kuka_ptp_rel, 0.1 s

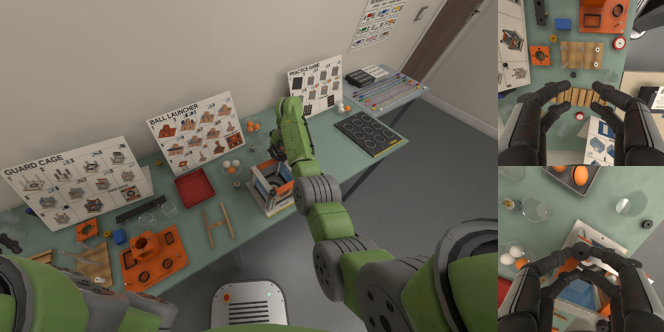R joints -3 24 44 34 135 126 -101, 625 -172 171, 0 0 -100, -52 -85 0, 22, tips 18 -19 146, 18 19 146, -18 8 144, -18 -7 143. L joints 70 -5 89 33 70 -159 26, 232 617 284, 0 -1 -100, -89 -46 0, 30, tips 18 23 146, 18 -23 147, -18 -23 147, -18 23 146. Torso joints 818. Base. Camera 106 -3 834, 58 -4 -81, -6 -100 0

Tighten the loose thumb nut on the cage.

R: PTP_REL {A1 -0.21, A2 1.54, A3 -2.44, A4 1.09, A5 -0.31, A6 0.47, A7 11.74}
R: GRIP(5.6)
R: SET_thumb({thumb_x -0.1, thumb_y 1.6, thumb_z -1.0})
R: SET_index({index_x 0.0, index_y -2.2, index_z -1.5})
R: SET_middle({middle_x 0.0, middle_y -1.5, middle_z -1.4})
R: SET_ring({ring_x 0.0, ring_y 1.7, ring_z -1.3})
L: GRIP(30.6)
